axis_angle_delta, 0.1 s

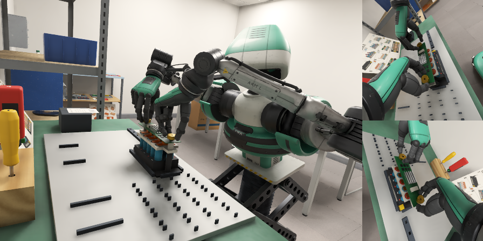R 511 -82 130, 0 -1 -100, 76 64 -1, 27, tips 14 25 125, 24 67 125, 6 67 125, -10 42 57, -22 42 51. L 510 83 131, 1 1 -100, -21 98 1, 25, tips 16 -27 124, 23 -68 125, 6 -66 125, -10 -42 56, -22 -41 51. Base. Camera 821 587 313, -54 -81 -24, -84 52 13

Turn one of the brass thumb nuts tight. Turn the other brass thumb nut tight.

right position: 0.1 0.0 0.0; rotation: 0.02 0.01 1.00 24.6; gripper: 2.8; thumb: 0.0 0.0 0.0; index: 0.0 0.0 0.0; middle: 0.0 0.0 0.0; ring: 0.0 -0.1 0.5; little: 0.1 -0.1 0.4
left position: -0.1 -0.1 0.0; rotation: -0.01 0.01 1.00 24.4; gripper: 2.7; thumb: 0.0 0.1 0.0; index: 0.0 0.0 0.0; middle: 0.0 -0.1 0.0; ring: 0.0 0.2 0.6; little: 0.1 0.2 0.6
base: 0.0 0.0 0.0
